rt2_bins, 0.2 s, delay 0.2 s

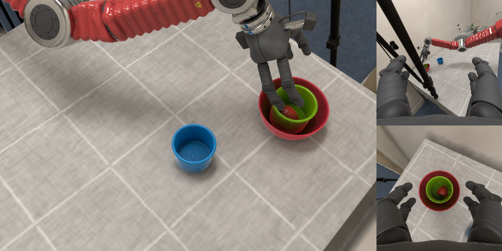R 735 -547 898, 56 -16 -81, -28 -96 0, 106, tips 18 -61 146, 18 61 147, -18 62 147, -18 -61 147. L 546 15 1106, -9 -99 -7, -96 11 -27, 126, tips 18 74 147, 18 -74 147, -18 -74 147, -18 74 147. Camera 518 -984 1496, 2 48 -87, 100 -2 1

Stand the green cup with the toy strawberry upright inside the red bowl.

0 123 129 131 128 128 128 40 128 128 128 128 128 128 128 128 128 128 128 128 128 128 128 128 128 128 0 128 128 128 128 128 128 128 128 128 128 128 128
